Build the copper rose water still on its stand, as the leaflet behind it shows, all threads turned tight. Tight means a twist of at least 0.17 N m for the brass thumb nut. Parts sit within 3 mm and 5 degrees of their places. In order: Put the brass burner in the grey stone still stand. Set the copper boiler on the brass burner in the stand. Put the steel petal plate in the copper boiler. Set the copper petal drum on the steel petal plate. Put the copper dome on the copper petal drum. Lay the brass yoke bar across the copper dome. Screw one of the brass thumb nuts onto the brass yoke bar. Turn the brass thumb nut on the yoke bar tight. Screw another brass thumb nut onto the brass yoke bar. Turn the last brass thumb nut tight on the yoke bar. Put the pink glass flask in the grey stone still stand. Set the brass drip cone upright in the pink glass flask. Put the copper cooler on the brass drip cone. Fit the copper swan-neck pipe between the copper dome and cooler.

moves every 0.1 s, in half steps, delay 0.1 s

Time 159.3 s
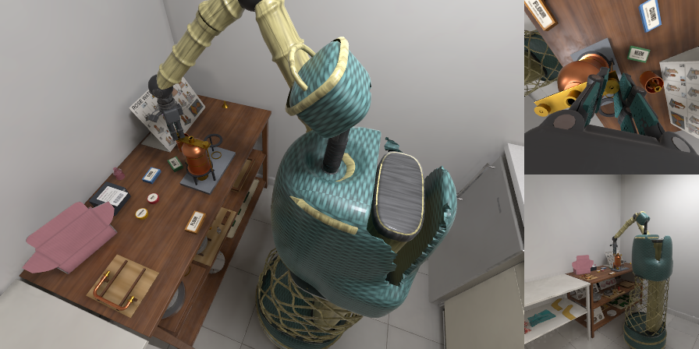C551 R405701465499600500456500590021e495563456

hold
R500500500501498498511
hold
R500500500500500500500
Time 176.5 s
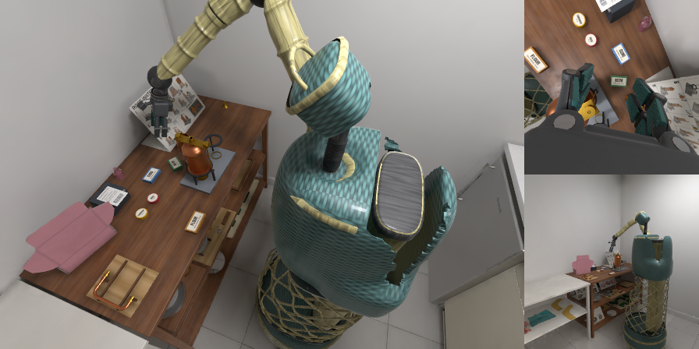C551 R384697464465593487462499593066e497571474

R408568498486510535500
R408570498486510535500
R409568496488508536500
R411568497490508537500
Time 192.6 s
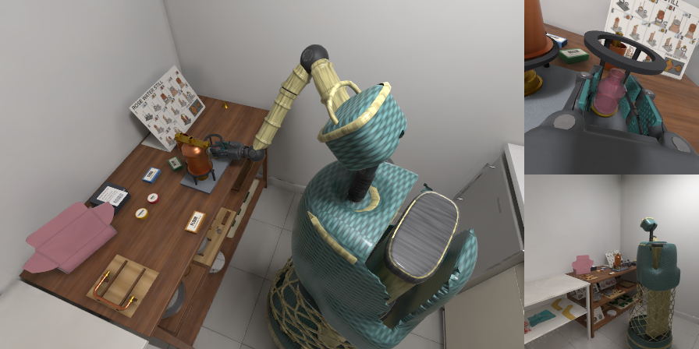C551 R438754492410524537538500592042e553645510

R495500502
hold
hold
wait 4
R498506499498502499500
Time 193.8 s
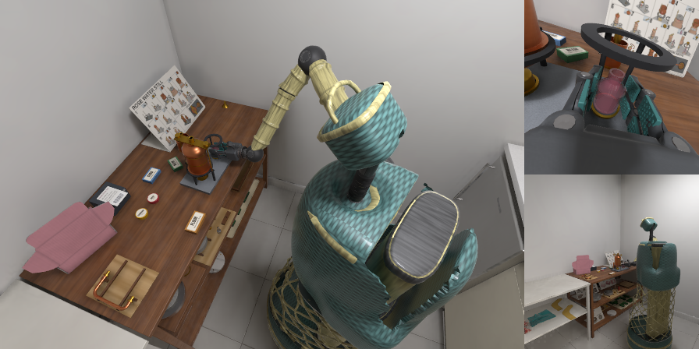C551 R437757493411525537539501592042e551646510

R500508500
hold
hold
hold
R501502498499498497515
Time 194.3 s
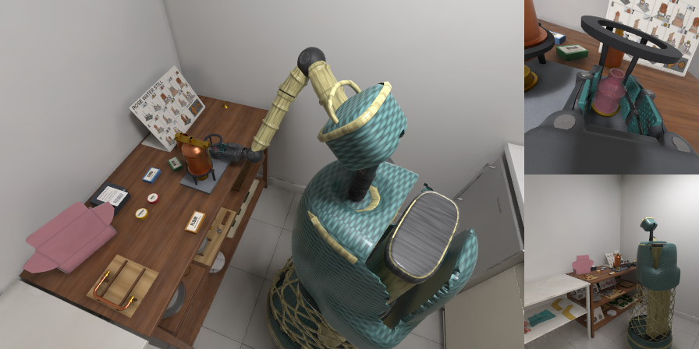C551 R437758493411525537539501592042e550648510

hold
R501502498500500500500
hold
R510496496
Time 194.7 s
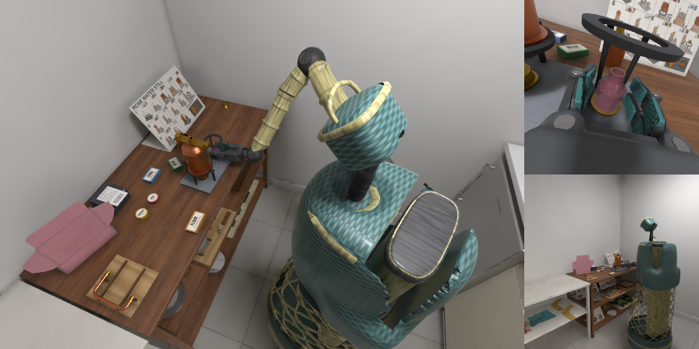C551 R437758493411525537538501592058e550648510

R531492487
R555486477e532484506
R570480470e541480506
R568480480500496496500
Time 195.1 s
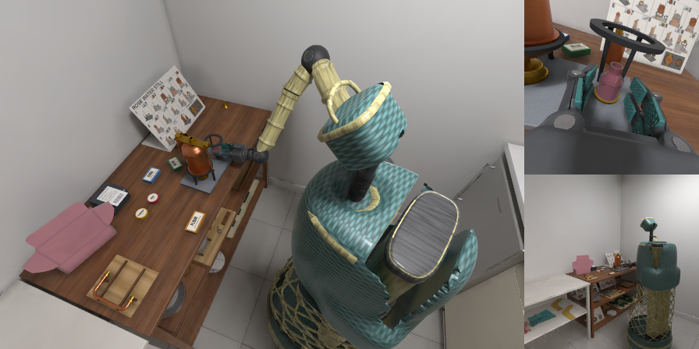C551 R446756489411525537538501592058e554646511

R555484503497488486500
R530488527496480479500
R507494546495474474500
R493500555496472473500e548450489
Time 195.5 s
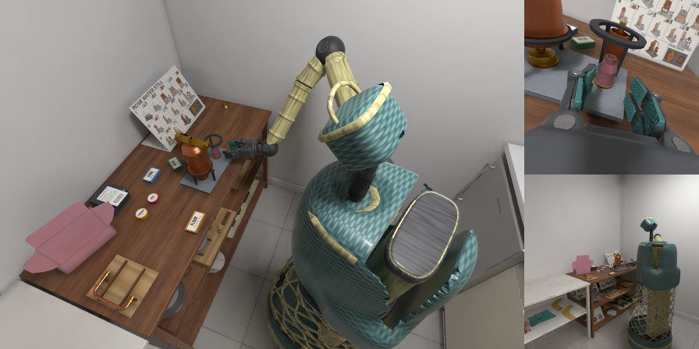C551 R455753493411538524526499597058e571635511

R489500560497472471500e540462490
R490498558495474470500e542478497
R491498559495474470500e545500505
R491498559496474473500e544518513
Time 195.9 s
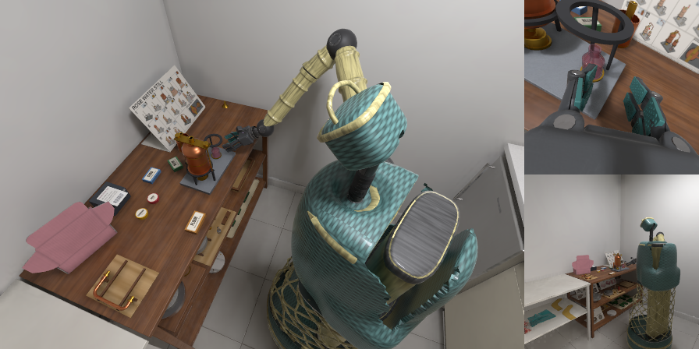C551 R453753504417555508508498600058e577631510

R490500558499472471500
R491500559501472470500
R491498559505474472500
R492498557507474473500
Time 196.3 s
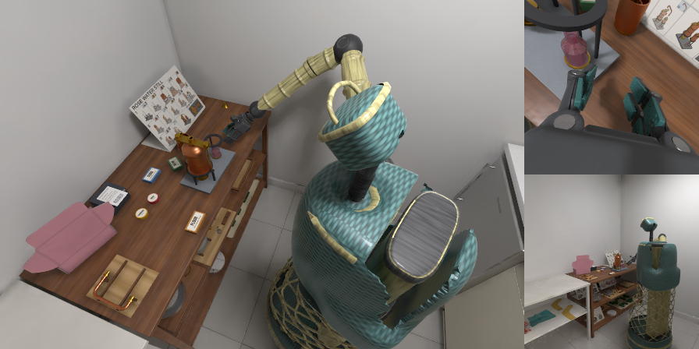C551 R451753518432573491485499599058e586639515

R490498556509474473500
R490498558509474473500
R490498558509474473500
R490498558509474473500
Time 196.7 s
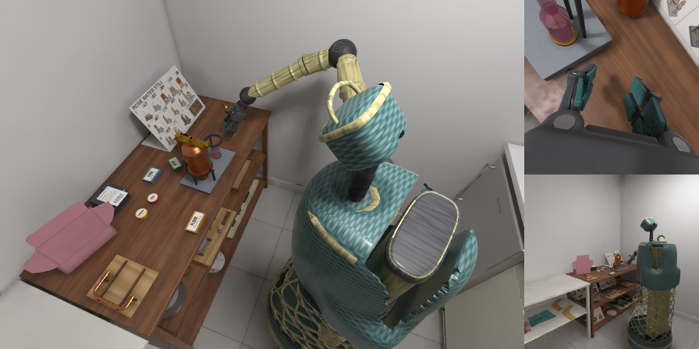C551 R449753532451585484466498594058e579644516

R490500556509472471500
R490500556510474474500e430512491
R488500558516474476500e431512490
R489498560520474478500
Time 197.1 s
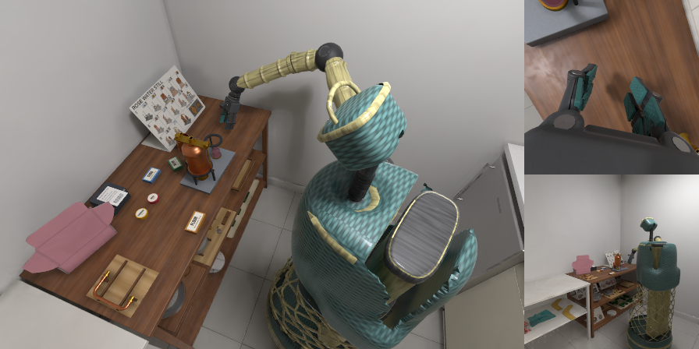C551 R448753543469593482449500586058e569646515

R489498560520474478500
R490500558522474478500
R489500560522474478500
R489498560521474480500
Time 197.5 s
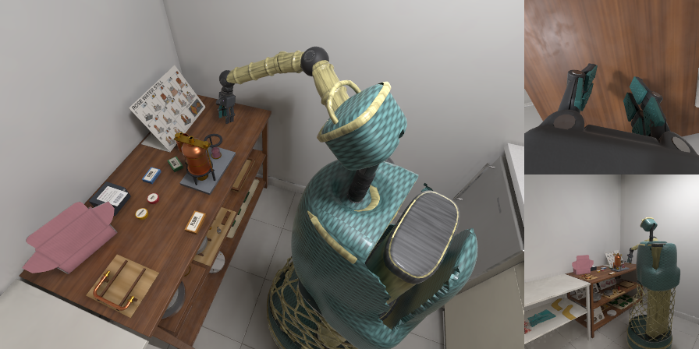C551 R446753556487599491433498574058e554648512

R489498560521472480500
R489498560523472481500e439524480
R489498560525474482500e445524480
R489498560526474484500
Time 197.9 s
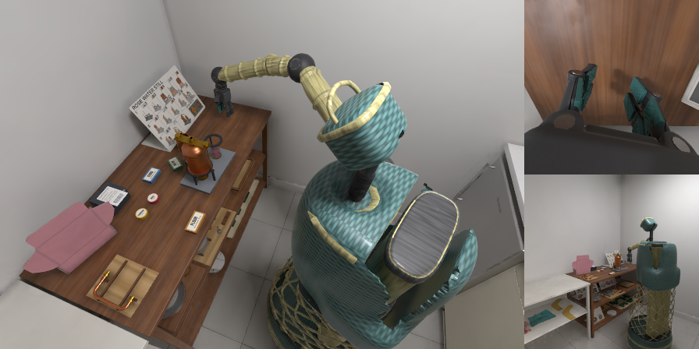C551 R444752569503600504419499559058e540653507

R488498562529474488500
R488498562530474490500
R486498561530472490500
R488498562528472490500
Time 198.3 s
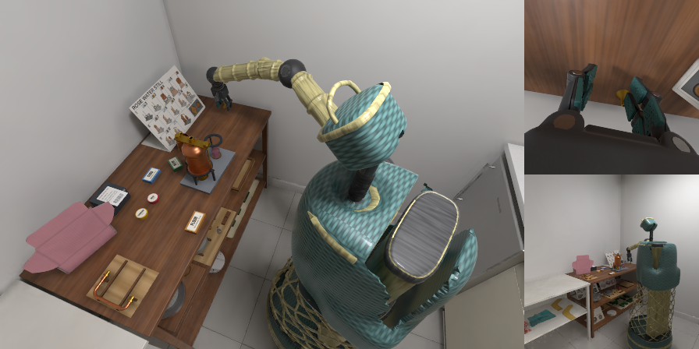C551 R442752585509596527408498539058e529658503

R486498561530472490500
R487496559529474492500
R488496551525476493500
R490498541519480495500e492514499
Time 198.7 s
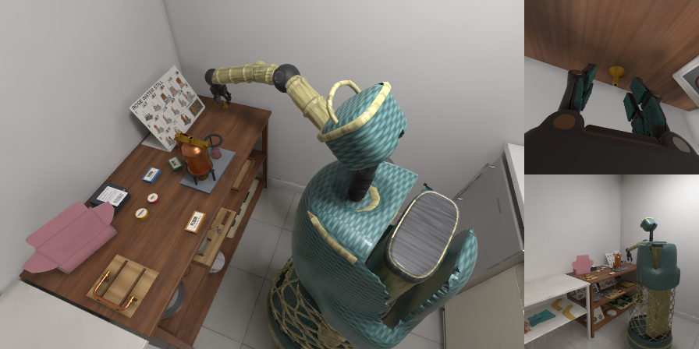C551 R439751596509589544403499523058e525660501

R493500529517486496500
R497500518512492498500
R497498507506494500500
R497498503
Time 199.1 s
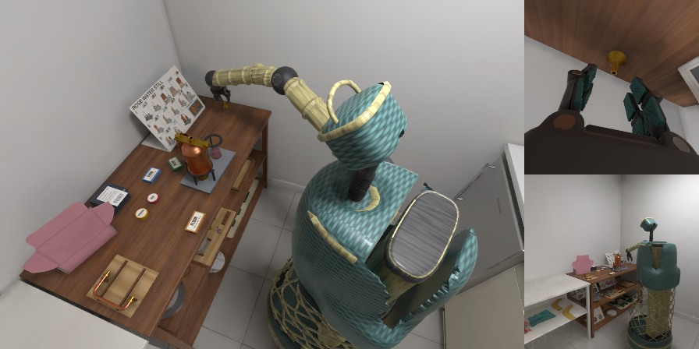C551 R438751602508584553401500514058e523663500

R499498502
hold
hold
hold
R498524495
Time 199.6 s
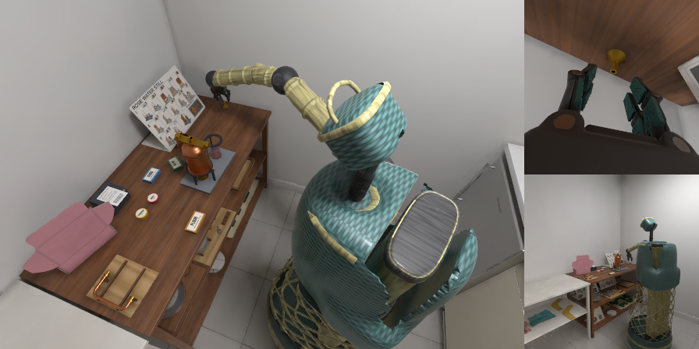C551 R438751602507584554401500513058e523662501

R499550491501500498500
R499560493
R500548496
R500532496
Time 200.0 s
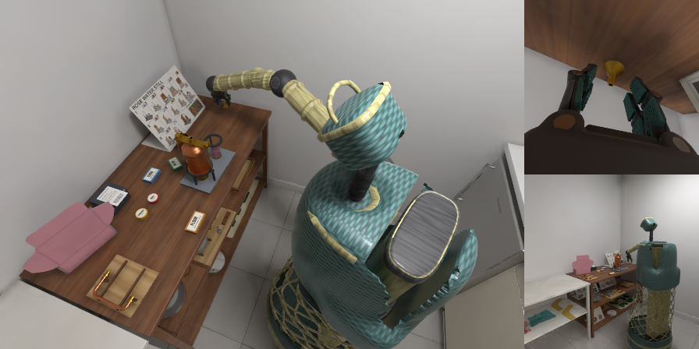C551 R438760601507584554401500513058e521667500

R501518498
R500510500
R500506500
hold
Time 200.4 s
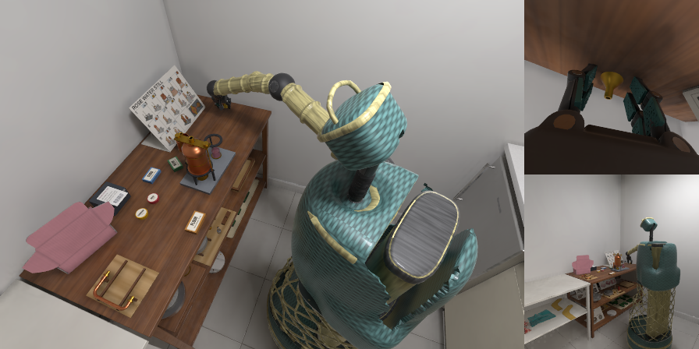C551 R438765601507584554401500513058e520670500

hold
R499498497500500500460
R501500498500500500460
R500500500500500500460
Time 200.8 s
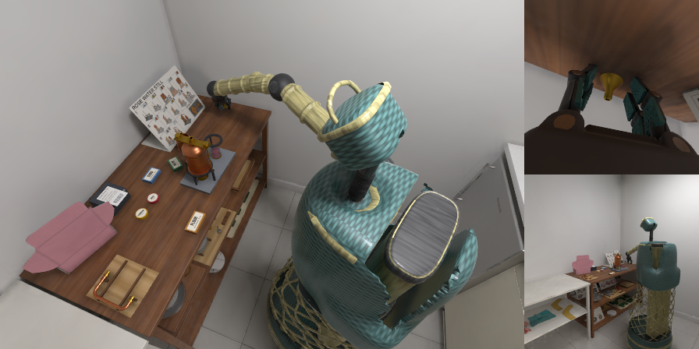C551 R438765601507584554401500513041e520670500

R500498500500500500471
hold
hold
hold
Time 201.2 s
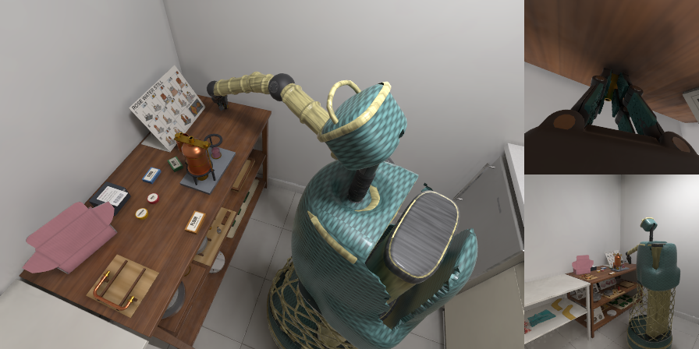C551 R438765601507584554401500513013e520670500

hold
R500472496493504501500e510494506
R499448491485508505500e520486510
R501440481475514507500
R502454468471516508500
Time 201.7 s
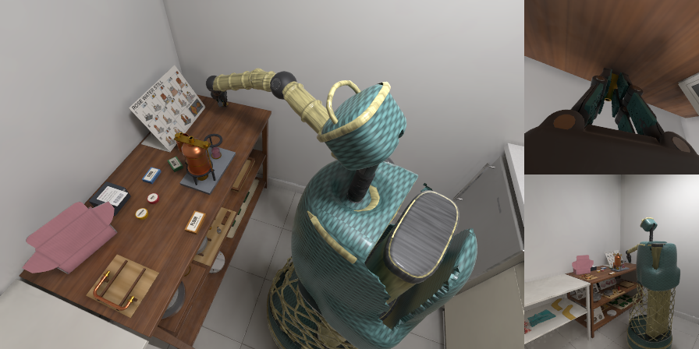C551 R438758599507588547401499517013e522669501

R503472460468518509500
R504486457466518510500
R503494454466518510500
R502500453468518511500
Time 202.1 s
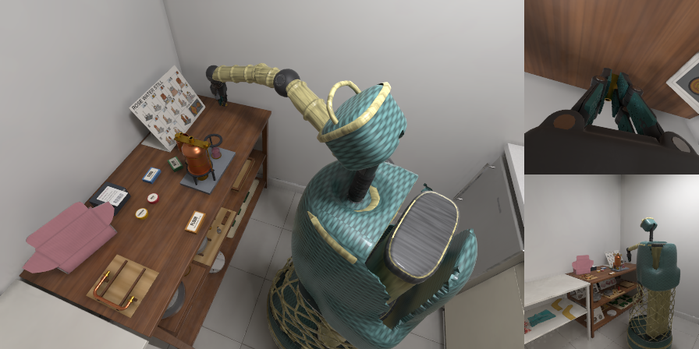C551 R439753590505597522405497532013e526667504

R502502451468518511500
R504502452466518510500
R504500452465518512500
R502502451467518513500
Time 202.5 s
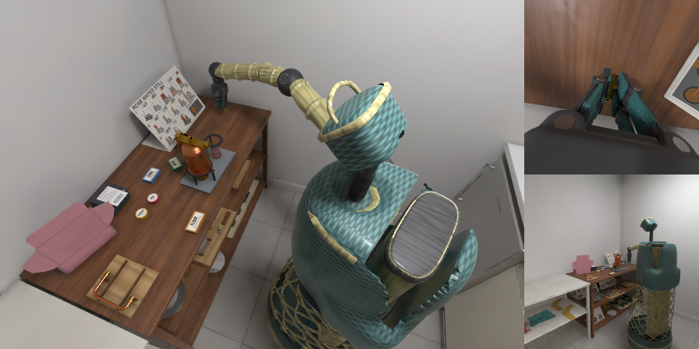C551 R439753581499600501410498543013e530668506

R502500451470518516500
R502500451471518519500e562500529
R502498453472518521500
R503500454472518521500
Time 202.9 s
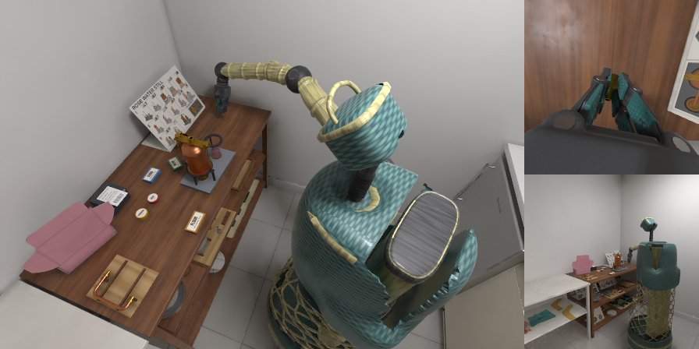C551 R439753571485597481416498555013e539668511

R502500453470518522500
R502500451470518522500
R502500451472518521500
R502500453472518521500
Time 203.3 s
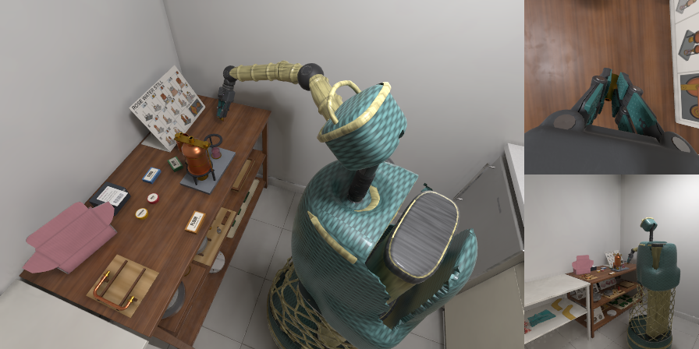C551 R439753561467588465425498566013e553669516

R502500453473518524500
R502500453475518525500e582530522
R503498454478518528500
R503498454478518528500
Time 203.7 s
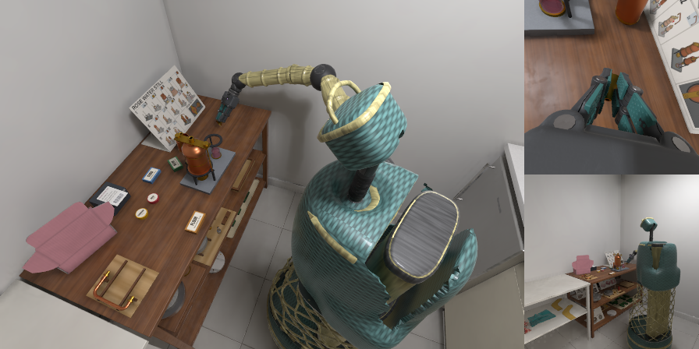C551 R440753550445571456436498577013e572674522

R502500453478518528500
R502500453480518529500
R503502454479518530500
R503506456479518530500
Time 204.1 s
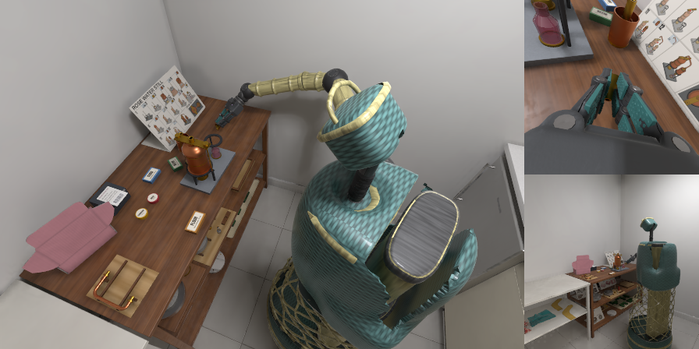C551 R440753541427551456447498585013e587683525

R501520460479518530500
R502532464482518529500
R501542475486516525500
R501544486491512518500e525582493
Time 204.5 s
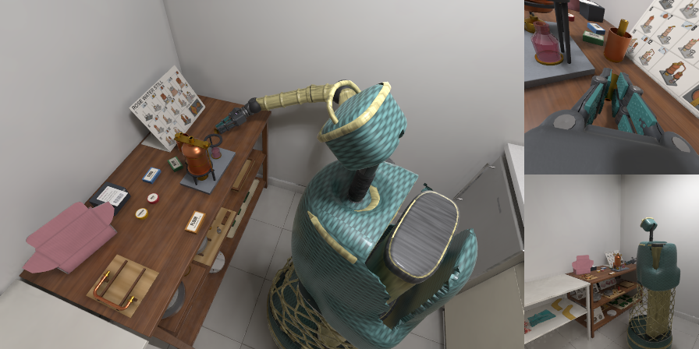C551 R440758534414532460457499590013e596695525

R500534494494506510500
R501522496496504505500
R501512498
R499506497501500503500
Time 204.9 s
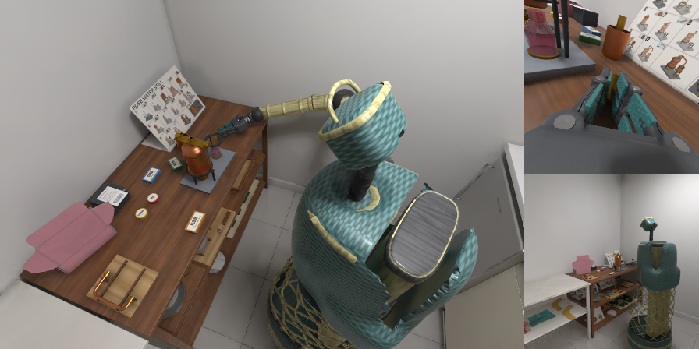C551 R440765533411525463462500592013e599707524

R499504497
hold
hold
hold
R500498500500500500510
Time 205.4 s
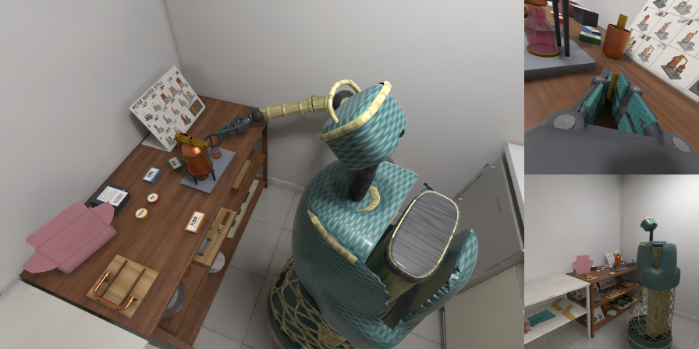C551 R440765533410524463461500592013e599708523

R500498500500500500506
hold
hold
hold
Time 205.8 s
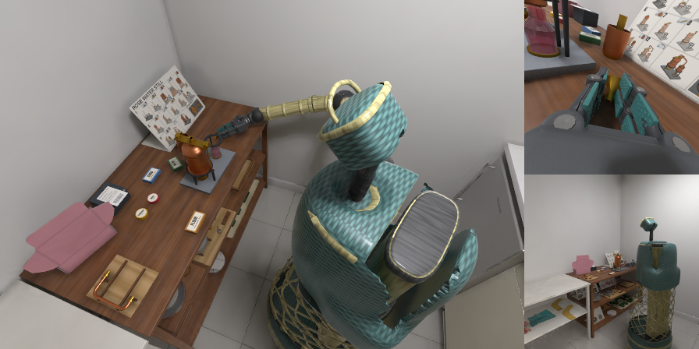C551 R440765533410524463461500592023e599708523

hold
hold
hold
R499500497500500500540
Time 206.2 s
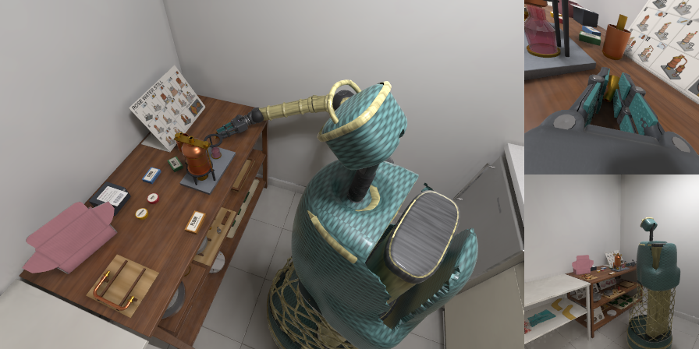C551 R440765533410524463461500592019e599708523

R499500497500500500540
R500500500500500500540
R500498500500500500524
hold
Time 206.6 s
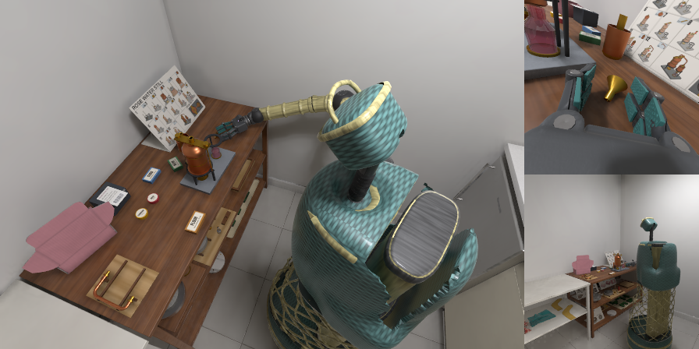C551 R440765533410524463461500592062e599708523

hold
R497500497503500493522
R495498496508500480500
R493494495512500470500e470420510
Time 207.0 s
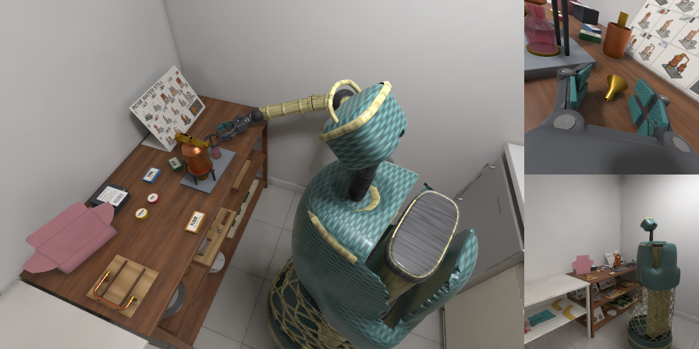C551 R440765533411528463461500592083e599706524

R491494494513500467500e463410507
R491496494516500465500
R493496497516500465500
R495496496515500463500
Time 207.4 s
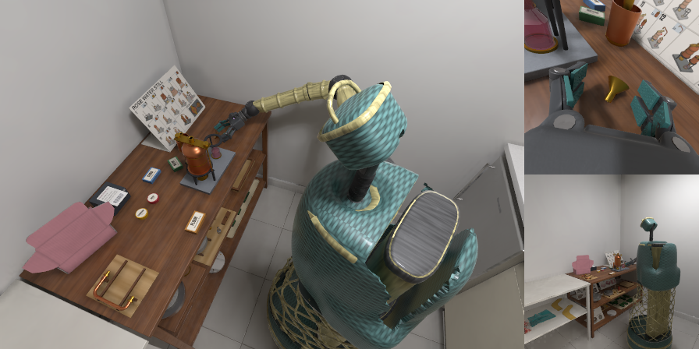C551 R438765532422554468462500592083e589683525

R495494496515500463500
R494494498517500464500e422392475
R494496498517500464500
R497496497514500465500
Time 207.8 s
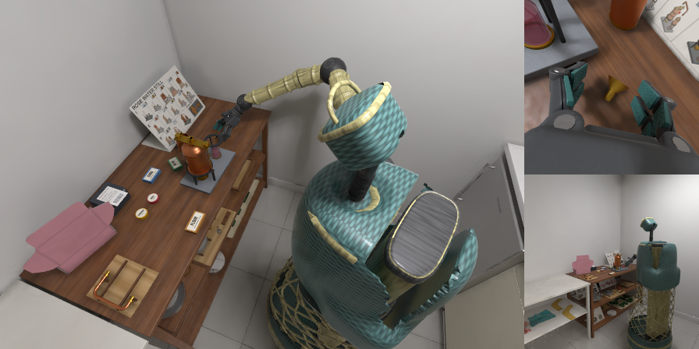C551 R437764532436573474462500592083e577665522

R499494497514500465500
R499494497515498463500
R498494499515498463500
R499494497515500463500
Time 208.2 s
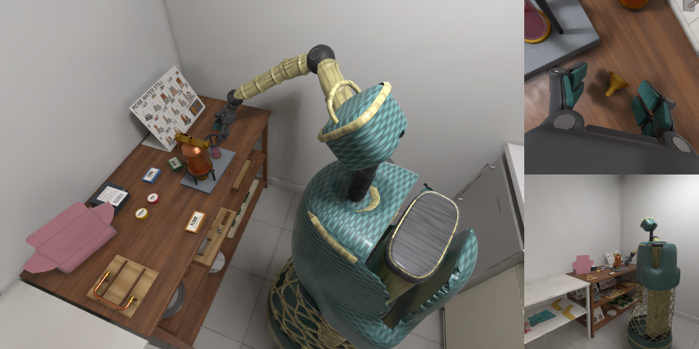C551 R437762532460590483462500592083e555643510

R501494498517500464500
R501494498516500465500
R499496497513500468500e426476449
R499498497510500474500
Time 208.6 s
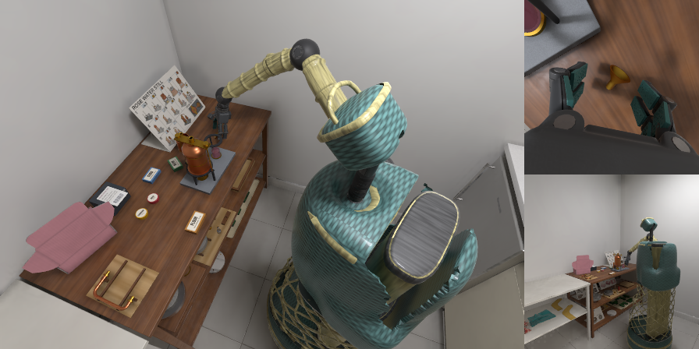C551 R438761532483598493462500593083e538634499

R501498498507500481500
R500498496504500489500
R500498496503498493500
hold
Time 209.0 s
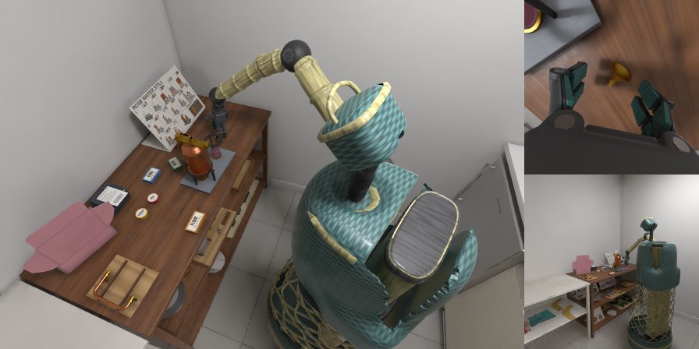C551 R438761532492600497462500593083e532633494

R500500500501500498500
hold
hold
R499500497
hold
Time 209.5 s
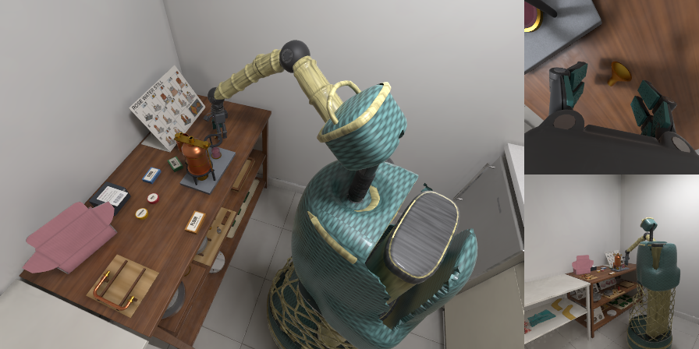C551 R438761532493600497462500592084e530633493

hold
hold
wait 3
R499500502500514500500
R497500503500528500500
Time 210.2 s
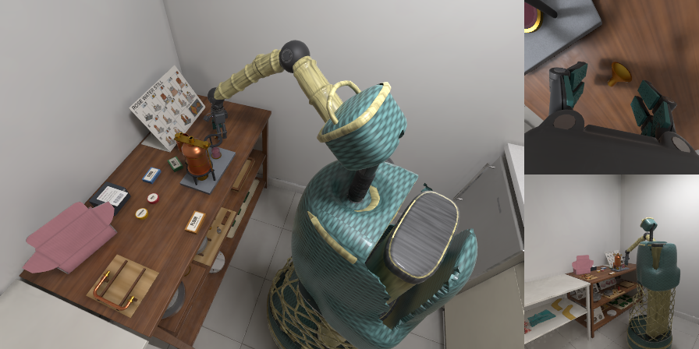C551 R438761532493600497465500594083e530633493

R495498502500536500500
R496500500500536500477
R497508501501528498500e486498488
R499516502501522498500e489506496
